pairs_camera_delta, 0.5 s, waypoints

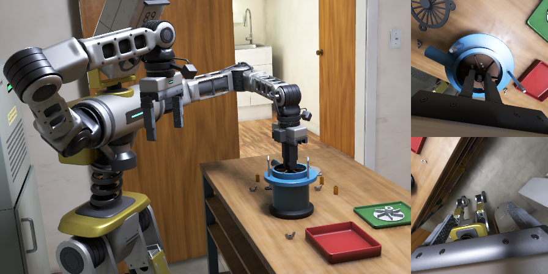R -90 -19 1180, 6 97 25, -44 25 -86, 110. L 252 82 1559, 6 97 25, 48 19 -86, 20. Base. Camera 1497, -6 -97 -25

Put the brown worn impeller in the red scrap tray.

R: position x=+0 y=+0 z=+0 | L: position x=-2 y=-31 z=-8 rotation rx=+0.0 ry=+0.0 rz=-0.1 grip=-20 | base forward=+0 left=+0 turn_left=+0.0
